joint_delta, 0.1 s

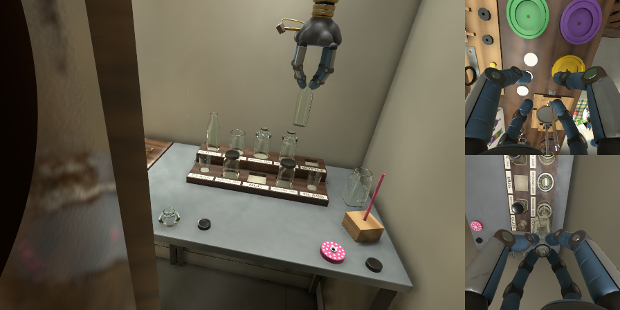R joints -31 78 90 90 -78 -90 -10, 726 -381 338, -1 1 -100, 65 -76 -1, 23, tips 0 -21 179, 21 0 179, 0 21 179, -22 0 178. L joints 73 59 -104 108 56 -88 85, 574 355 167, 0 0 -100, -71 -71 0, 59, tips 0 39 179, 40 0 179, 0 -39 179, -39 0 179. Torso joints 511. Base. Camera -99 -190 493, 88 3 -47, 7 -99 7

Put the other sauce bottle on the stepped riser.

R545486508476517517495485t500512494i482501490m500481490r516498491 L500500500499500500499500t500500500i500500500m500500500r500500500 B500500500
